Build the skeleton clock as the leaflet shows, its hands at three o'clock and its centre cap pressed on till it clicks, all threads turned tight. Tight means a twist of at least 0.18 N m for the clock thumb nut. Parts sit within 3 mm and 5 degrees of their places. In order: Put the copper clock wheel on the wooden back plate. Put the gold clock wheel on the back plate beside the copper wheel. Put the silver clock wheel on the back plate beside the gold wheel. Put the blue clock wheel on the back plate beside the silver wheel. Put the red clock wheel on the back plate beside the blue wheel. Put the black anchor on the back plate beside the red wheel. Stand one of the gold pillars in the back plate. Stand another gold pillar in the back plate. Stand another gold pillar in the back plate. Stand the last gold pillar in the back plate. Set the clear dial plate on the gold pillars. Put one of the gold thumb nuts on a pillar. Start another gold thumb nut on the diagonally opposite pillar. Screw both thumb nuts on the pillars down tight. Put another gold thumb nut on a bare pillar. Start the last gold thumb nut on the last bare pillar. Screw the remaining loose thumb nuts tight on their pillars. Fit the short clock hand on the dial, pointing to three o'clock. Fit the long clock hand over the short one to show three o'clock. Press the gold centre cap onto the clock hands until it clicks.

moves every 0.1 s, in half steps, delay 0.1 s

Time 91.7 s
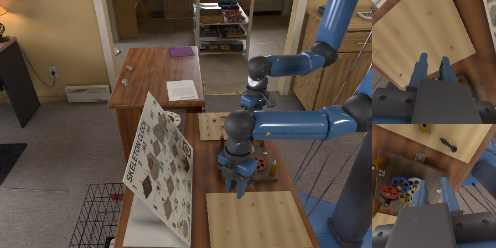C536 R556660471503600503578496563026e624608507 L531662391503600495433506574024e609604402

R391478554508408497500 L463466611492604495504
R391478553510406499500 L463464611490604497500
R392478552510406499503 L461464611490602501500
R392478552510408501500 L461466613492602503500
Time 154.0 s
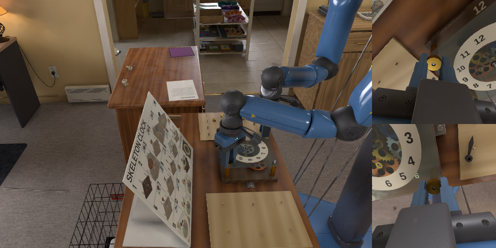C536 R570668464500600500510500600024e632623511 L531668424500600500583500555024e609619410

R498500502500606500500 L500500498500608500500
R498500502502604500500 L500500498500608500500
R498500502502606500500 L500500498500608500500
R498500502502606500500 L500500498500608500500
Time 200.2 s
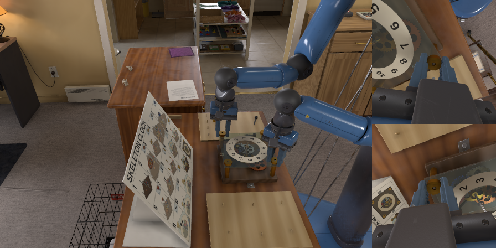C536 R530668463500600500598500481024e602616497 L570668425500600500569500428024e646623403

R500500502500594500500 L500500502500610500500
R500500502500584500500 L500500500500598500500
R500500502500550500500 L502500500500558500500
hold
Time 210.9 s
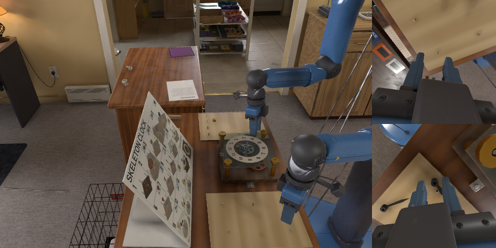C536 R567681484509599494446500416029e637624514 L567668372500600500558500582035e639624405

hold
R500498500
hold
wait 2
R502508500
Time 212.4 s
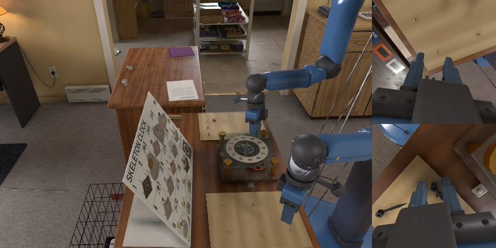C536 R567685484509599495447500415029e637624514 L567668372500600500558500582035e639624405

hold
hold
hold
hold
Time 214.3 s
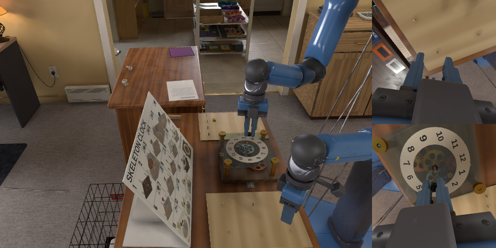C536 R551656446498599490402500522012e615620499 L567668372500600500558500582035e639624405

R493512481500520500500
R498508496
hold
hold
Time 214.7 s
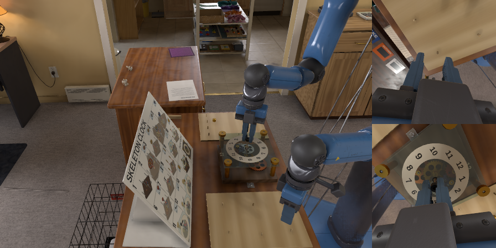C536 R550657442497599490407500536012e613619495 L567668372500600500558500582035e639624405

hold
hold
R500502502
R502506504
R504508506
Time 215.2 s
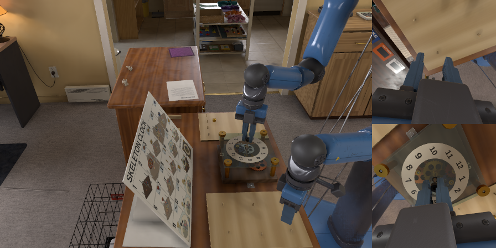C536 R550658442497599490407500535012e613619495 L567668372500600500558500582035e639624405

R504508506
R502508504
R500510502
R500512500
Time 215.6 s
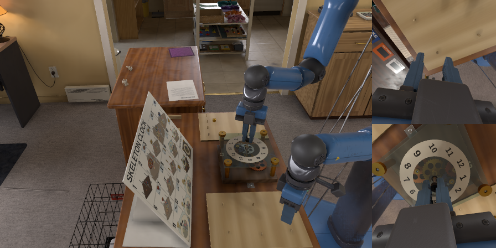C536 R550660444497599490406500535012e614619496 L567668372500600500558500582035e639624405

R500512500
R500510500
R500510500
R500510500
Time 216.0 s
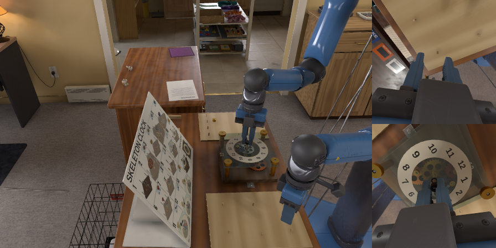C536 R550662443497599490406500535012e614620497 L567668372500600500558500582035e639624405

R500510500
R500510500
R502510500
R502510500
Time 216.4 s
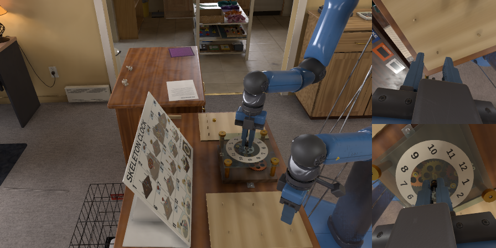C536 R550665443497599490406500535012e614620497 L567668372500600500558500582035e639624405

R500510500
R500510500
R500508500
R500504500
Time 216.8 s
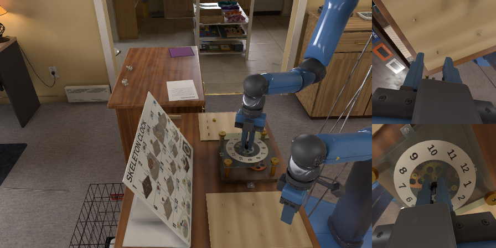C536 R550667443497599490406500535012e615620497 L567668372500600500558500582035e639624405

hold
hold
R500500500500500500510
R500500500500500500509
hold
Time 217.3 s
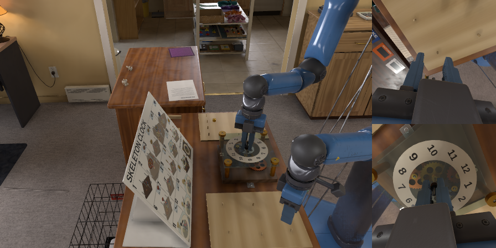C536 R550668443497599490406500535013e615620497 L567668372500600500558500582035e639624405

hold
R500496500
R500482500
R502466502
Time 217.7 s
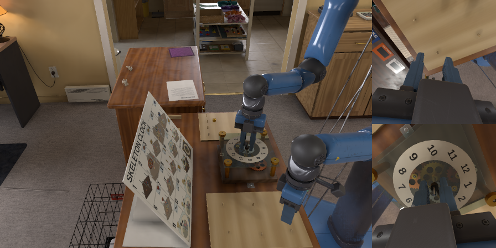C536 R550667443497599490406500535021e615620497 L567668372500600500558500582035e639624405

R503456508500502500500
R507460519500504500500
R514486545500506500500
R524512574500510500503
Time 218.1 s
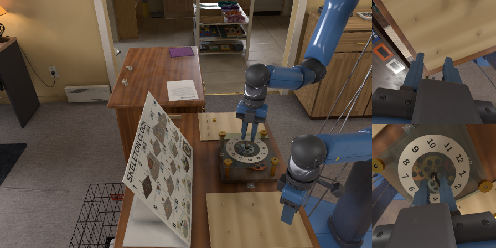C536 R551659447496599490407500537021e615620498 L567668372500600500558500582035e639624405

R531526595500514500500
R534530607500516500500
R537532611500516500500
R537532609500516500500
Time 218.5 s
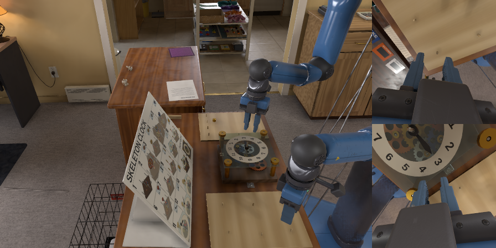C536 R558665468495599490412500547024e628623509 L567668372500600500558500582035e639624405

R535530609502518500500
R533530609502518500503
R535532609502516500500
R536532607502516500500
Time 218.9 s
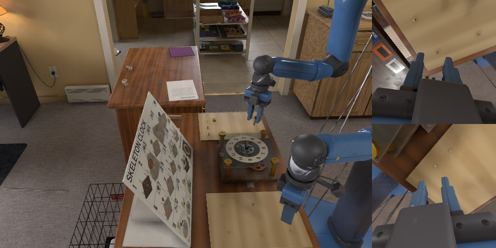C536 R566671493494599491419501558027e645623515 L567668372500600500558500582035e639624405

R532530601502516500500
R527528586502512500500
R518530556502508500500
R506528527
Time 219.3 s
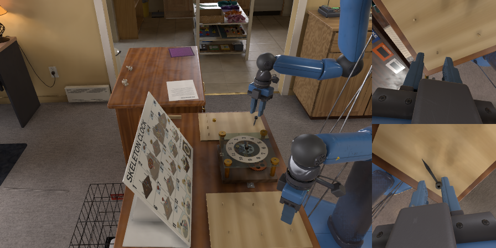C536 R573678513493599491425501567027e656621511 L568668372500600500558500582035e639624405

R501516510
hold
hold
hold
hold
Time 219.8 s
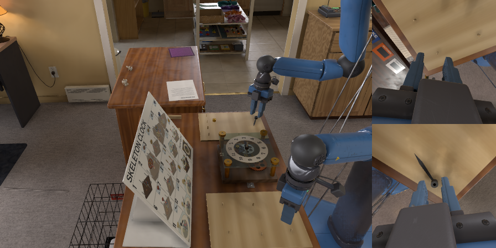C536 R573681515493599492426500567027e657621510 L567668372500600500558500582035e639624405

R498508500
R500514500
R500516500500502500500
R500516502
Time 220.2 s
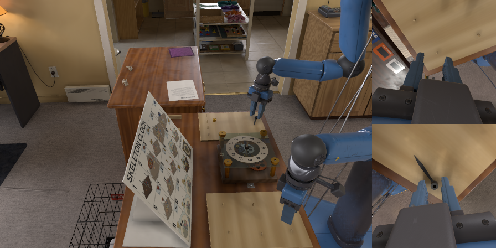C536 R573683515493599492426500567027e657621510 L567668372500600500558500582035e639624405

R500510502
R502502500
hold
R500500500500500500473
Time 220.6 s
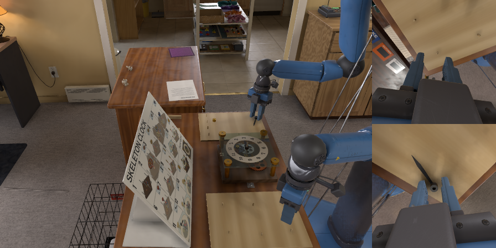C536 R573685515493599492427500568027e657621510 L567668372500600500558500582035e639624405

R500500500
hold
hold
hold
hold
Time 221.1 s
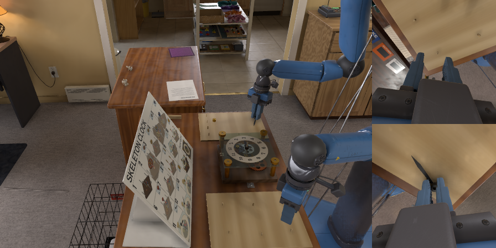C536 R573685515493599492427500568012e657621510 L567668372500600500558500582035e639624405

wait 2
R500482498
R497462492500504500500
R489452467500516500500
R477448438500530500500
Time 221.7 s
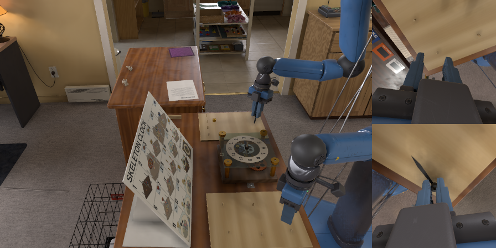C536 R573681515493599492427500569012e657621511 L567668372500600500558500582035e639624405

R467452411500542500500
R460460394498550500500
R459464388498554500500
R459466384498556500500
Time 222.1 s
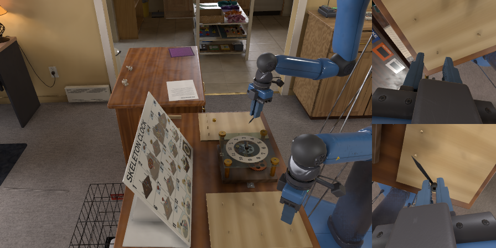C536 R567670497491599496451499587012e649622516 L568668372500600500558500582035e639624405

R459466384498556500500
R459464384498556500500
R459464384498554500500
R459464388498552500500
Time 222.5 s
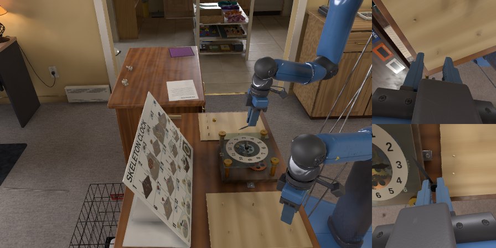C536 R558663471489599500492499600012e631623510 L567668372500600500558500582035e639624405

R462466399498550500500
R469474413498542500500
R480494444500528500500
R492510473500514500500
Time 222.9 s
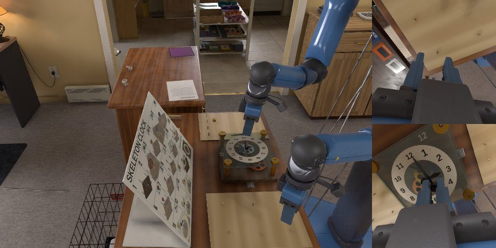C536 R549656448490599503529500596012e614619496 L567668372500600500558500582035e639624405

R499510492
R500502498498502502500
hold
hold
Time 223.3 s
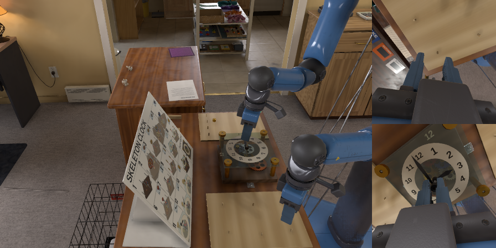C536 R548657445490599504536500593012e613618493 L567668372500600500558500582035e639624405

hold
R500502500500490500500
R502506500500472500500
R504508498500460500500
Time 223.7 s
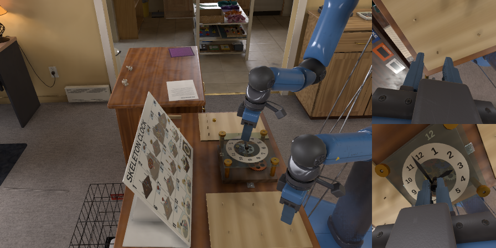C536 R548658445490599503533500594012e613619494 L567668372500600500558500582035e639624405

R506508498500456500500
R506508498500456500500
R504510498500472500500
R500510498500490500500
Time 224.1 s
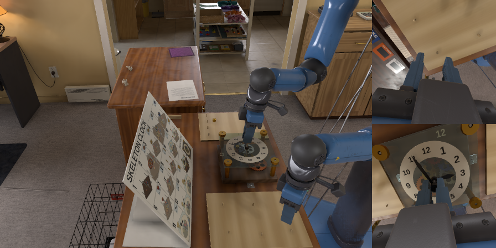C536 R549659444489599500501500600012e615619495 L567668372500600500558500582035e639624405

R500510500
R500510500
R500510500
R500510500
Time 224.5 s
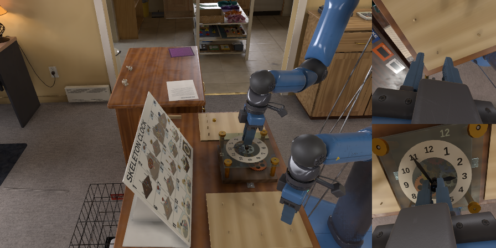C536 R550662444489599499496500600012e615620496 L568668372500600500558500582035e639624405

R500510500
R500510500
R500510500
R500508500
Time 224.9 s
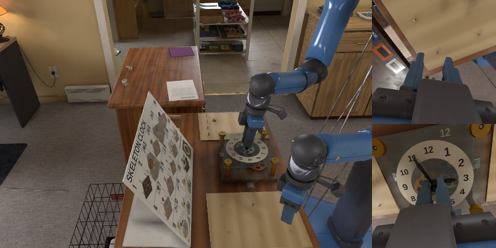C536 R550664444489599499496500600012e615620496 L568668372500600500558500582035e639624405

R500504500
hold
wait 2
R500500500500502500500
R500500502500514500500
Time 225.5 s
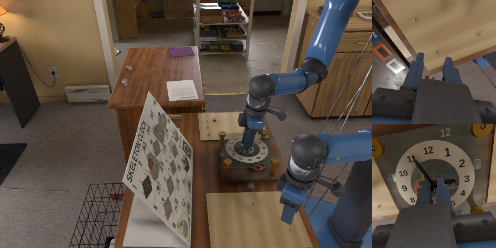C536 R550665444489599499497500600012e616620496 L567668372500600500558500582035e639624405

R500500502500528500500
R500500502500534500500
R500500500500534500500
R500500500500534500500
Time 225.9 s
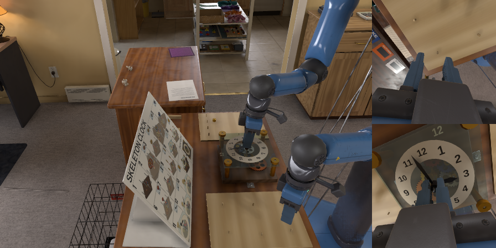C536 R550665444489599501517500598012e615620495 L568668372500600500558500582035e639624405

R500500502500532500500
R500500502500518500500
R500502500500506500500
hold
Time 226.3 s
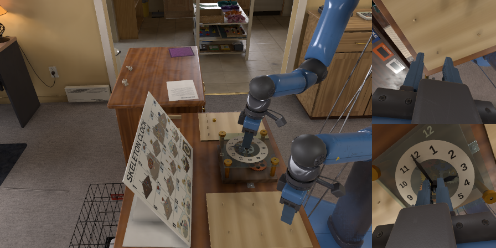C536 R550665444490599503535500594012e615619495 L567668372500600500558500582035e639624405

hold
R498502500500488500500
R498502500500478500500
R500502500500476500500
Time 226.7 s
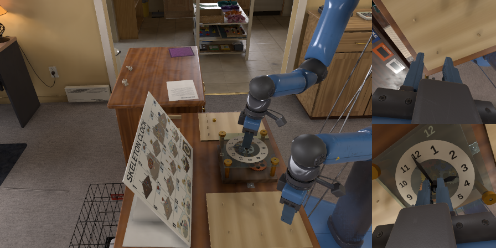C536 R550665444490599503530500595012e615619495 L568668372500600500558500582035e639624405

R500502500500476500500
R500502500500484500500
hold
hold
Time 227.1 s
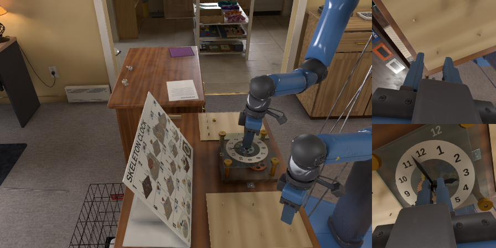C536 R550665444489599501518500598012e615620495 L567668372500600500558500582035e639624405

R500498502
R500496502
R498496500
R498496500500502500500
R500498500500512500500
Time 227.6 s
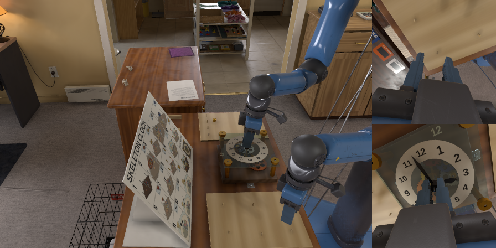C536 R550665444490599502517500599012e615620495 L567668372500600500558500582035e639624405

R500498502500524500500
R500500502500530500500
R498500500500530500500
R500500500500530500500
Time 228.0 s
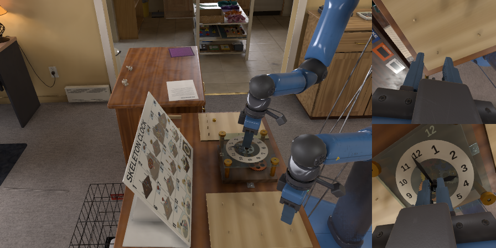C536 R550665444490599503533500595012e615619495 L567668372500600500558500582035e639624405

R500498502500528500500
R500498502500518500500
R500500500
R498502500
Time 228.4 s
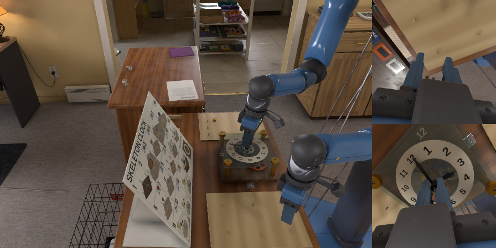C536 R550664444491599505550500587012e614619494 L567668372500600500558500582035e639624405

R500504500500498500512
hold
R500502502500500500500
hold
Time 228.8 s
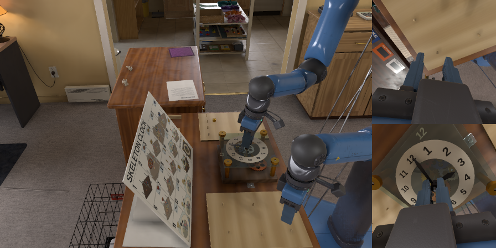C536 R550665444491599505550500587016e614619494 L568668372500600500558500582035e639624405

R500500500
hold
hold
R508500497496498494500
R515500493493498487500
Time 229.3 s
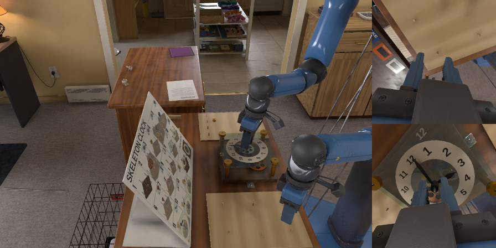C536 R550665444492600505550500587024e614619494 L567668372500600500558500582035e639624405

R513504493493498487500
R508508495495498492500
R504512498
R502512500500500498500
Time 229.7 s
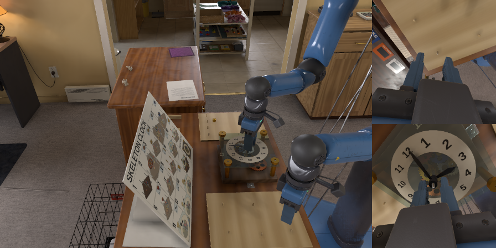C536 R552666443499600500549500587024e613619494 L567668372500600500558500582035e639624405

R500508500
hold
hold
R500498500500500500476
hold
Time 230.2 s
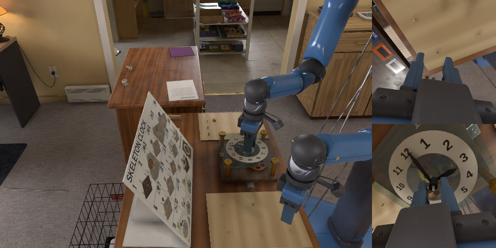C536 R552668443500600500549500587024e613619494 L567668372500600500558500582035e639624405

hold
hold
hold
hold
R502500500500498500500
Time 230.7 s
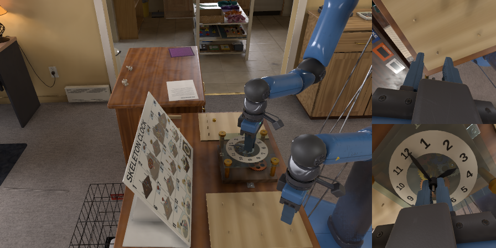C536 R552668443500600500549500587013e613619494 L567668372500600500558500582035e639624405

R502500500500492500500
R500500502500484500500
R500500502500482500500
R502500502500484500500
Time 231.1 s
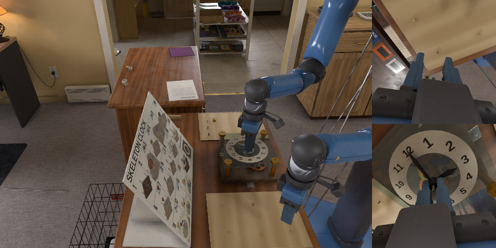C536 R552668443500600500541500591013e613619494 L567668372500600500558500582035e639624405

R502500500500490500500
R500500500500496500500
R500500500
hold
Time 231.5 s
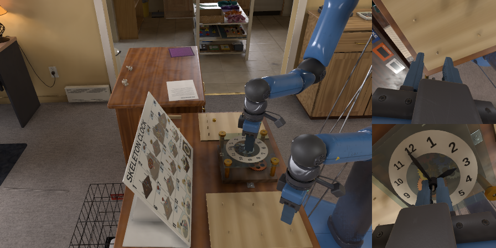C536 R552668443500600500535500594013e613619494 L567668372500600500558500582035e639624405

hold
R500500500500500500510
hold
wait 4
R500490500
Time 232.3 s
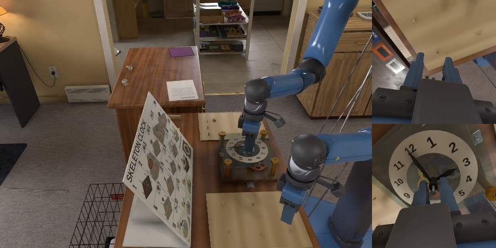C536 R552668443500600500535500594023e613619494 L567668372500600500558500582035e639624405

R500474500
R500460504500502500500
R497452512500504500500
R487466535500510500500
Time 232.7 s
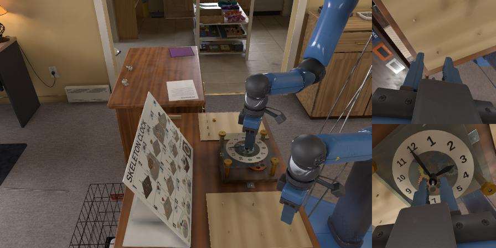C536 R552663444500600500536500593023e613619494 L567668372500600500558500582035e639624405

R475492566500518500500
R467514592500526500503
R461520607500530500500
R459520615500532500500
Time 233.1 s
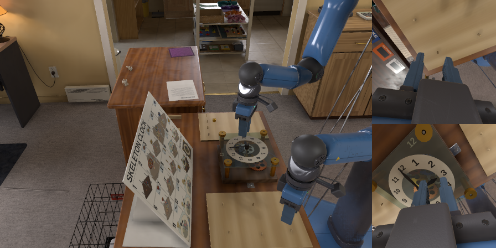C536 R547660457500600500548500588023e613620499 L567668372500600500558500582035e639624405

R459522615500532500500
R459522615502532500500
R457522615502532500500
R457522613502532500503
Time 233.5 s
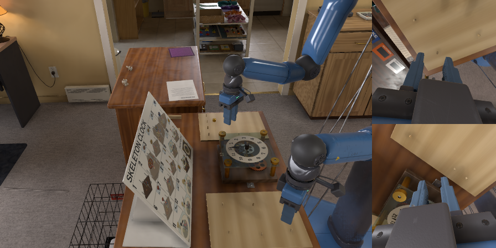C536 R538665483500600499568500573026e613620506 L567668372500600500558500582035e639624405

R459524613502532502500
R464532597502528502500
R474544568502520500500
R485548539502510500500
